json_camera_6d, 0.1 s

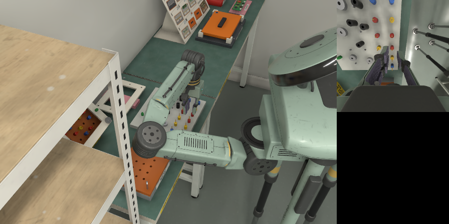R 90 -12 1454, 1 71 70, 92 28 -29, 21. Base. Camera 1094, 0 -71 -71
{"arm": {"position": [0.090, -0.012, 1.454], "rotation": [0.402, -0.647, 0.648, 0.916, 0.276, -0.292], "gripper": 0.021}, "base": [0.000, 0.000, 0.000]}

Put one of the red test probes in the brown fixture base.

{"arm": {"position": [0.090, 0.006, 1.471], "rotation": [0.400, -0.650, 0.646, 0.917, 0.277, -0.289], "gripper": 0.021}, "base": [0.000, 0.000, 0.000]}
